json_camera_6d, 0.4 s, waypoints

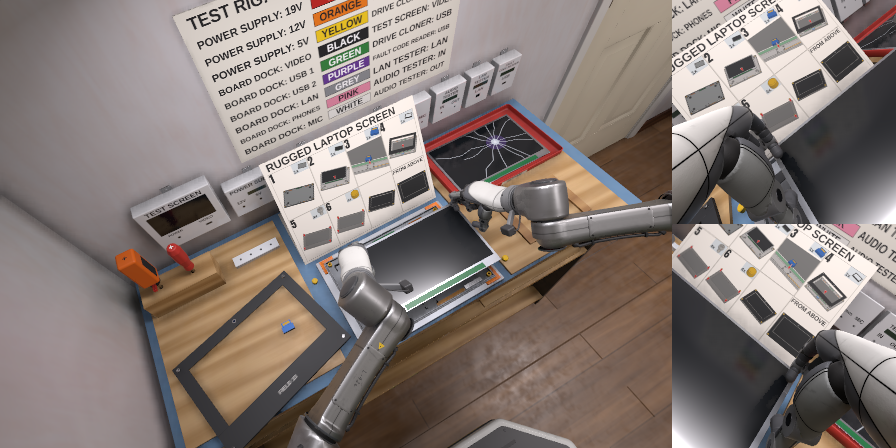R 330 -17 983, -5 48 87, -64 -68 34, 27, tips 15 21 122, 17 80 123, 6 47 80, -11 43 72. L 65 114 931, 14 38 91, 28 87 -41, 27, tips 15 -21 122, 17 -81 124, 7 -47 80, -11 -44 71. Base. Camera 1726, -10 -52 -85
{"right": {"position": [0.330, -0.017, 0.983], "rotation": [-0.764, 0.546, -0.344, -0.643, -0.684, 0.343], "gripper": 0.027, "thumb": [0.015, 0.021, 0.122], "index": [0.017, 0.080, 0.123], "middle": [0.006, 0.047, 0.080], "ring": [-0.011, 0.043, 0.072]}, "left": {"position": [0.065, 0.114, 0.931], "rotation": [0.950, -0.312, -0.020, 0.277, 0.871, -0.406], "gripper": 0.027, "thumb": [0.015, -0.021, 0.122], "index": [0.017, -0.081, 0.124], "middle": [0.007, -0.047, 0.080], "ring": [-0.011, -0.044, 0.071]}, "base": [0.000, 0.000, 0.000]}

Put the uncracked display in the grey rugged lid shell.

{"right": {"position": [0.281, 0.001, 0.999], "rotation": [-0.769, 0.538, -0.345, -0.636, -0.692, 0.341], "gripper": 0.012, "thumb": [0.016, 0.027, 0.120], "index": [0.016, 0.080, 0.124], "middle": [0.006, 0.047, 0.080], "ring": [-0.011, 0.043, 0.072]}, "left": {"position": [0.025, 0.128, 0.950], "rotation": [0.947, -0.321, -0.020, 0.287, 0.869, -0.402], "gripper": 0.011, "thumb": [0.016, -0.027, 0.121], "index": [0.016, -0.080, 0.124], "middle": [0.007, -0.047, 0.080], "ring": [-0.011, -0.044, 0.071]}, "base": [0.000, 0.000, 0.000]}
